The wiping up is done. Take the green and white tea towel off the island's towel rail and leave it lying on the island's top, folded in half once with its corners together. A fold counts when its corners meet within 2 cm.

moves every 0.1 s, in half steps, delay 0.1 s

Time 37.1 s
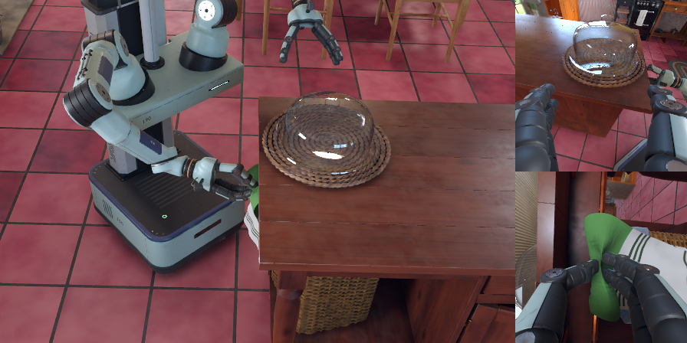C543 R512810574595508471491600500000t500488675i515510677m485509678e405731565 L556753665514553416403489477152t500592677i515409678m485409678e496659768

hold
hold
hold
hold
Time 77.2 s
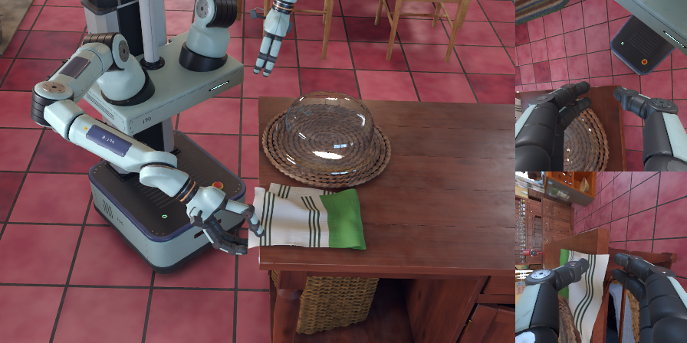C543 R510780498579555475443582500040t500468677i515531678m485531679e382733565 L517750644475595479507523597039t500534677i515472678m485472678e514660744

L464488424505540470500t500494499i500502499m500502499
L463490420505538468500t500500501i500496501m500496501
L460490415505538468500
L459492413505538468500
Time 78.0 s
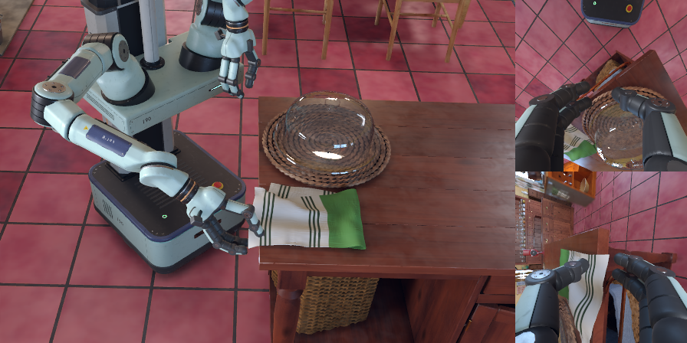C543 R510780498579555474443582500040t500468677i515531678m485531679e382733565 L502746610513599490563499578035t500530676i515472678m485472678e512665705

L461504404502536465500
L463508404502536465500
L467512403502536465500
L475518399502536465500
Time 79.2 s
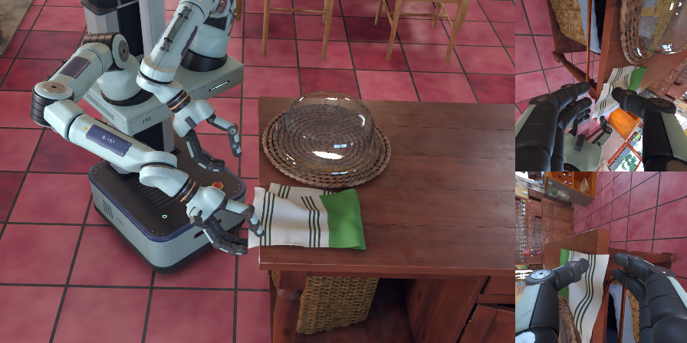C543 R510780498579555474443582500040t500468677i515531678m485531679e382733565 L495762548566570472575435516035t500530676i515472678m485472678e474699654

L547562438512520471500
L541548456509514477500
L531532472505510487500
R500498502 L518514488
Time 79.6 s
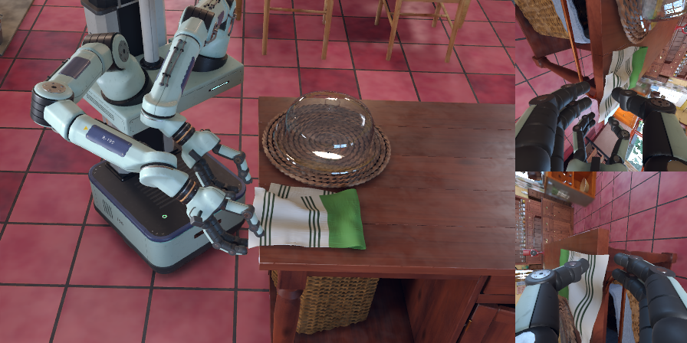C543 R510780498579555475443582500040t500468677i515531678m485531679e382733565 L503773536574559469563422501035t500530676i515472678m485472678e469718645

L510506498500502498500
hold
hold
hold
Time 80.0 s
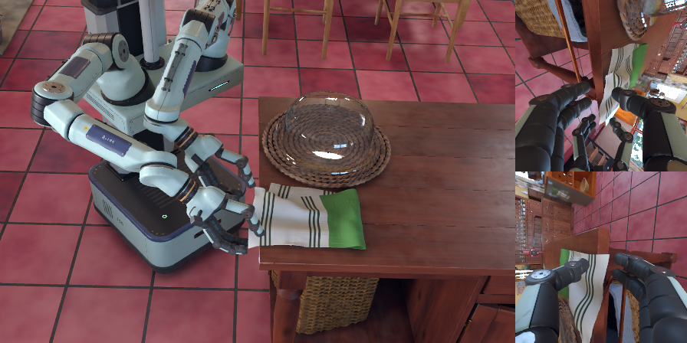C543 R510780498579555475443582500040t500468677i515531678m485531679e382733565 L504774536575558468561421500035t500530676i515472678m485472678e470720644

hold
R502500500 L506502499t500499500i500502500m500502500
R504500499 L512504497t500495500i500505500m500505500
R508500500 L520506497
R510500500t500502500i500497500m500497500 L524508497t500495500i500505500m500505500
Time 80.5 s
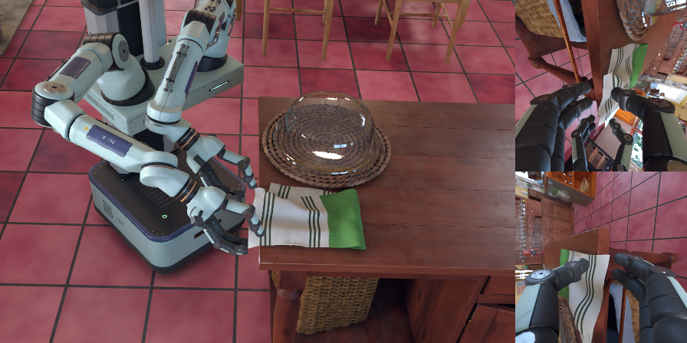C543 R510780498579555475443582500040t500468677i515531678m485531679e382733565 L506775535575558468562421500030t500527676i515475678m485475678e470720644

R508498500t500506500i500494500m500494500 L526508496t500495500i500505500m500505500
R506498499 L526510496t500495500i500505500m500505500
Rt500506500i500494500m500494500 L522508497t500498499i500502499m500502499
Rt500506500i500494500m500494500 L516504498t500494498i500505498m500505498e516504498
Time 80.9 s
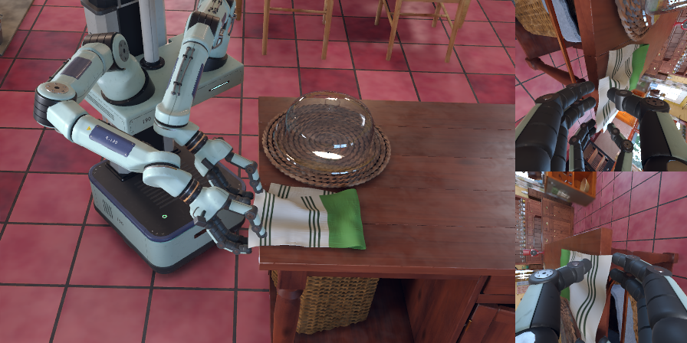C543 R512780498579555475443582500030t500473677i515526678m485526679e384733565 L511776534575558468562421500018t500521676i515480678m485480678e473721643

Rt500506500i500494500m500494500 L512494497t500499500i500501500m500501500
Rt500506500i500494500m500494500 L510486500t500496500i500503500m500503500
Rt500506500i500494500m500494500 L510482500t500494498i500505499m500505499
Rt500506500i500494500m500494500 L511482502t500502501i500499501m500499501
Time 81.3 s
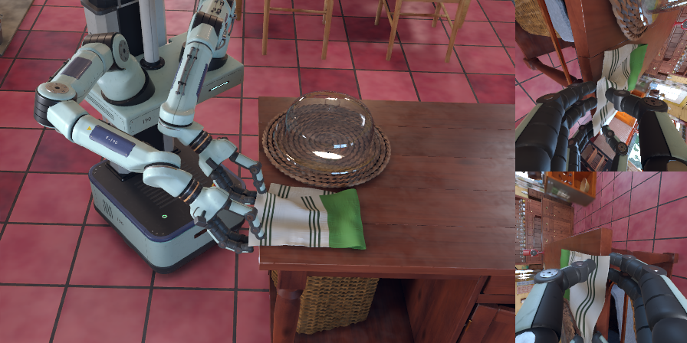C543 R512780498579555475443582500016t500480677i515519678m485519679e384733565 L514775534575558468562421500013t500518676i515482678m485483677e475721643

Rt500506500i500494500m500494500 L515486501
Rt500506500i500494500m500494500 L513492501t500503502i500499501m500499501
Rt500506500i500494500m500494500 L510496500t500497501i500504500m500504500
Rt500506500i500494500m500494500 L508496500i500505500m500505500
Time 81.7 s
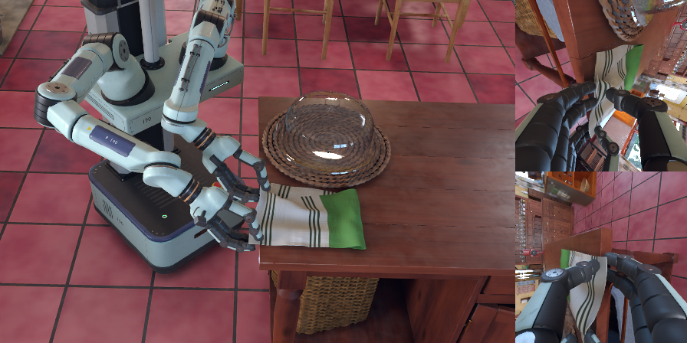C543 R512780498579555475443582500002t500488677i515512679m485512679e384733565 L516773534575558468562421500014t500519677i515482678m485483678e477720644

Rt500506499i500494499m500493499 L506500501t500495500i500505500m500505500
Rt500506499i500493499m500498499 L502502501t500494500i500505500m500505500
Rt500503499i500497499m500497499 L498506500i500505500m500505500
Rt500507497i500495498m500494497 L496506499t500495500i500505500m500505500
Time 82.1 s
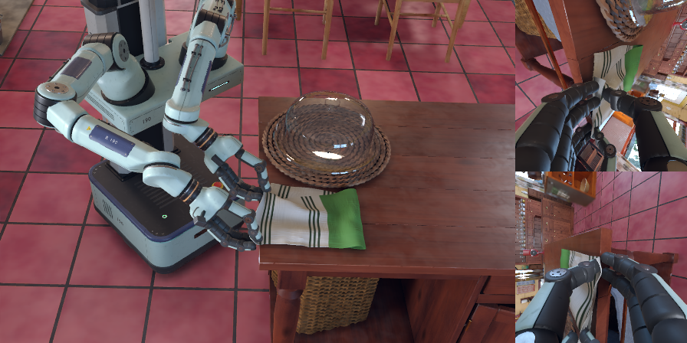C543 R512780498579555475443582500000t500490678i515509679m485510679e384733565 L517773534575558468562421500001t500512677i515488678m485489678e477720644

Rt500508496i500494497m500492497 Lt500495500i500505500m500505500
L498502500t500495500i500506500m500505500
Lt500494500i500506500m500506500
Lt500494497i500505498m500505498
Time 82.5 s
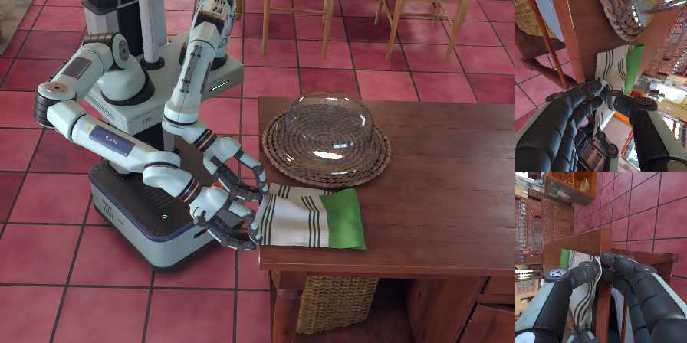C543 R512780498579556475443582500000t500490677i515509679m485510679e384733565 L516774534575558468562421500000t500509678i515492679m485493679e477720644

L500500500t500488495i500510496m500509496
Lt500484492i500513494m500512494
Lm500510496
hold
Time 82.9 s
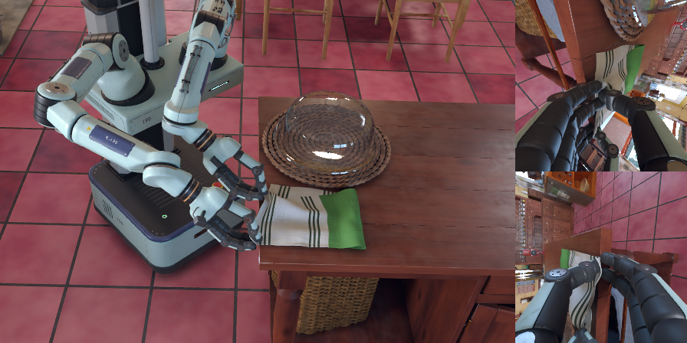C543 R512780498579556475443582500000t500490677i515509679m485509679e384733565 L516774534575558468562421500000t500506677i515494679m485498678e477720644

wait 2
L498500500
R500498500 L494498501t500496497i500503497m500499499
L488498501500500502500t500513499i500488499m500486500
R498498500 L484498500t500518499i500477499m500480500
L482498500499500504500t500526501i500477500m500474501
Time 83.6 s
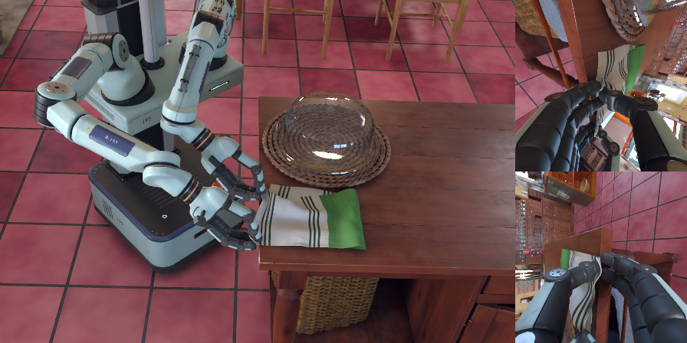C543 R512780498579556475443582500000t500490677i515508679m485509679e384733565 L515774534574559468562422500000t500511676i515489678m485492677e476720644

R498498500 L482498500499500504500
R496498501 L485494499500500508500t500510500
R496498501 L487496499501500514500t500503500i500498500m500496500
R496498499 L496494499500500518500
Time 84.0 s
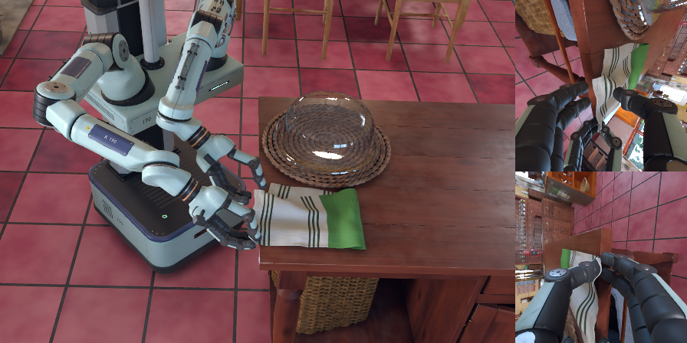C543 R511779498579555475443582500000t500490677i515508679m485509679e383733565 L511773534571562468566425500040t500532676i515469678m485470678e475720644

R498498500 L500494498500500518500
L503494497500500518500
L503496497500500518500
R498498500 L505496497499500515500
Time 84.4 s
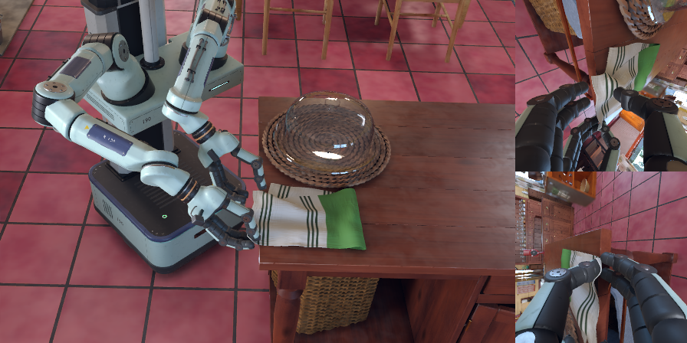C543 R511779498579555475443582500000t500490677i515508679m485509679e382733565 L511772533563571468575434500040t500532677i515469678m485470678e478720644

L501496498500500508500
L500498500499500504500
hold
hold
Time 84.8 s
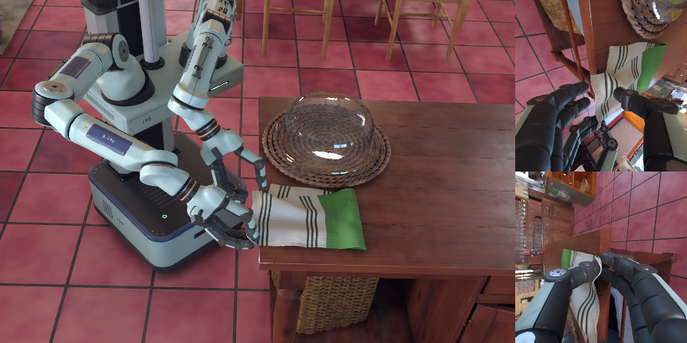C543 R510779498579555475443582500000t500490677i515508679m485509679e382732565 L511772533558575468579439500040t500532677i515469678m485470678e480720644

L500500500
R500500500
L500502500
Rt500507497 L500506500
L500514502
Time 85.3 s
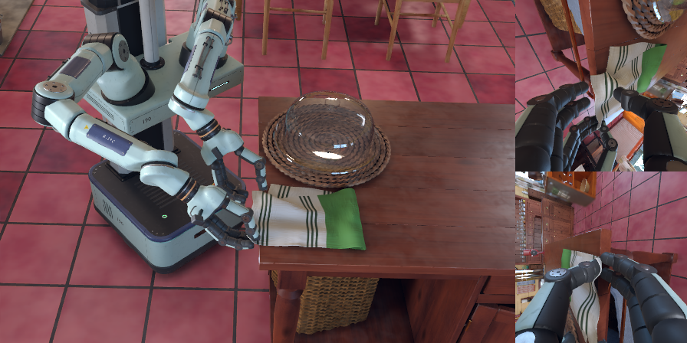C543 R510779498579555475443582500000t500490677i515508679m485509679e382732565 L511772533558575467579439500040t500533677i515469678m485470678e481719644

L500520502
L501524504
Ri500495498 L500526502
L502526501
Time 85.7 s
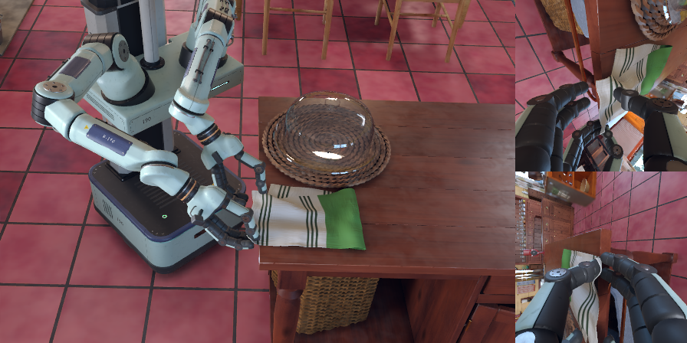C543 R510779498579555475443582500000t500490677i515508679m485509679e382733565 L511777533558574467579438500040t500533677i515469678m485470678e482719644

Rm500494498 L500526502
L500522502
L500516502
R498500500 L499508502
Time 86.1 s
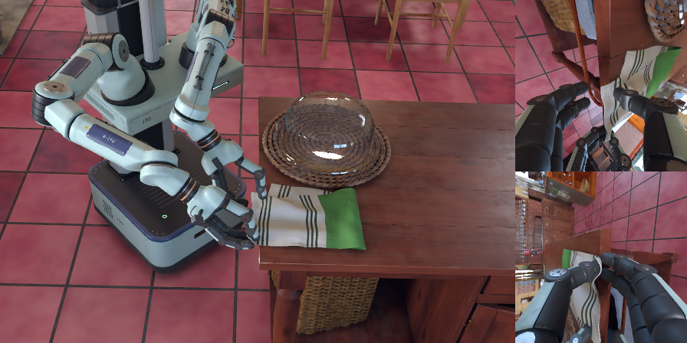C543 R510779498579555475443582500000t500490677i515508679m485509679e382732565 L511782534558574467579438501040t500533677i515469678m485470678e483720644

R494498501 L495504503
R490498500 L490504502501500494500t500499500
R490498500 L490506502500500484500
R489500498 L490508502500500475500t500498500
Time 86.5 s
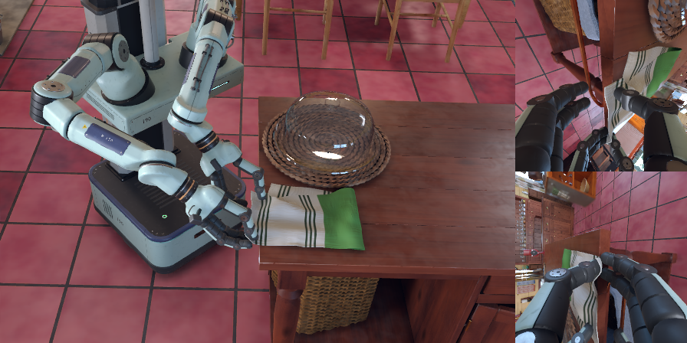C543 R509779498579555475443582500000t500490677i515508679m485509679e381732565 L510782534561573467577436500042t500534677i515469678m485470678e482720644

R490500500 L493510504501500471500t500498500
R494500501 L497506503501500471500
L500498500500500473500t500497499
L504490499499500480500t500496500i500503500m500503500
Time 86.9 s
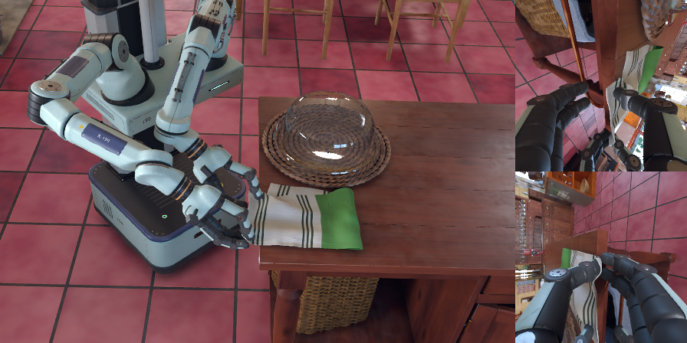C543 R507779498579555475443582500000t500490677i515508679m485509679e379732566 L509784535574559468563422500040t500532677i515469678m485469678e474723643

L506486501t500495500i500505500m500505500
L509486502t500495500
R500500500 L511488502t500495500i500505500m500505500
L508492500t500495500i500505500m500505500
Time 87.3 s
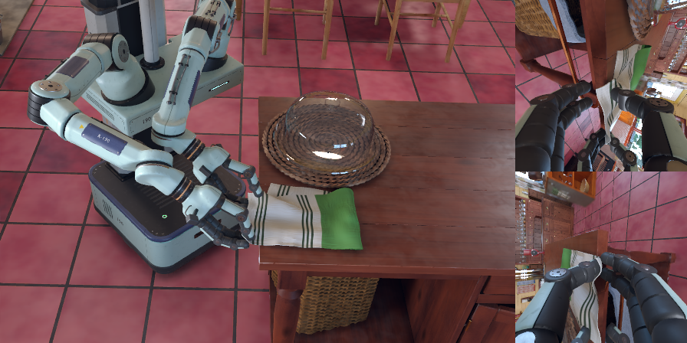C543 R508779498579555475443582500000t500490677i515508679m485509679e380732566 L511781535577554467557418500030t500527677i515474678m485474678e471724643

L506494501t500495500i500505500m500505500
L506494501t500495500i500505500m500505500
L504494501t500495500i500505500m500505500
L504494499t500495500i500505500m500505500
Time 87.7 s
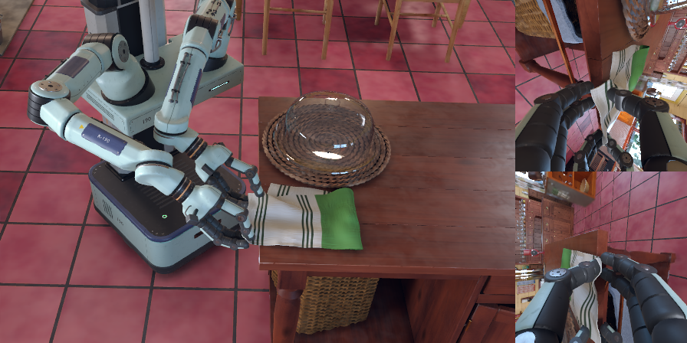C543 R507779498579555475443582500000t500490677i515508679m485509679e379732566 L512780535577554468557418500019t500521677i515479678m485479678e472723643

Lt500495500i500505500m500505500
Lt500495500i500505500m500505500
Lt500495500i500505500m500505500
Lt500495500i500505500m500505500
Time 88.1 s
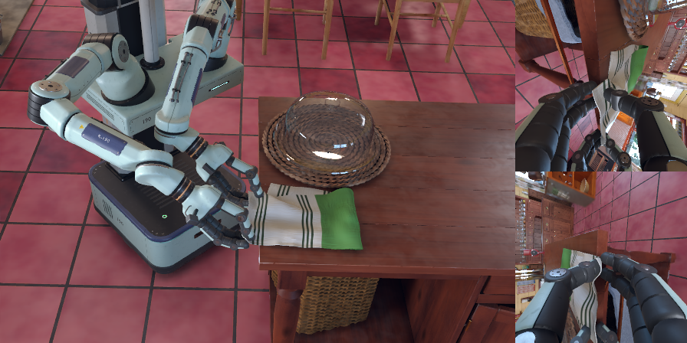C543 R508779498579555475443582500000t500490677i515508679m485509679e380732566 L512779534577554468558418500007t500515677i515485678m485485678e472723643

Lt500495500i500505500m500505500
Lt500495500i500505500m500505500
Lt500495500i500501500m500505500
Lt500495500m500505500
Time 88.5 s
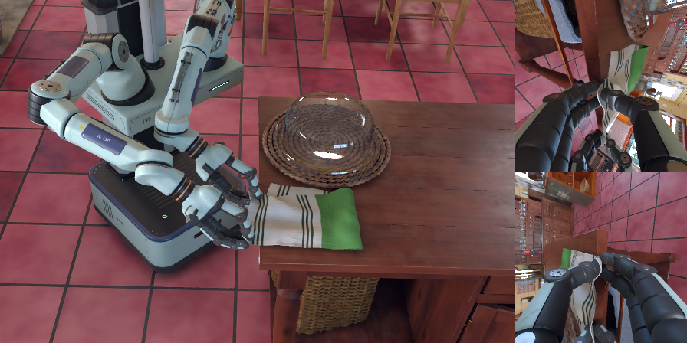C543 R507779498579555475443582500000t500490677i515508679m485509679e379732566 L512779535577554468558418500000t500509677i515489679m485490678e472723643

Lt500495500m500506500
Lt500498499i500503499m500502499
Lt500494497i500507498m500506497
Lt500493497i500508498m500506497
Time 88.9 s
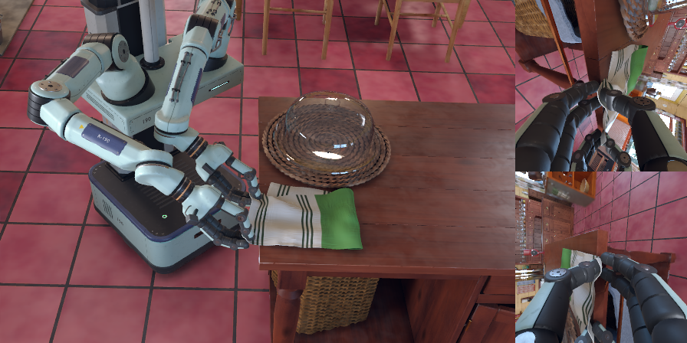C543 R507779498579555475443582500000t500490677i515508679m485509679e379732566 L512779534577554467557418500000t500508678i515488679m485492679e472723643

Lt500493497
hold
hold
hold
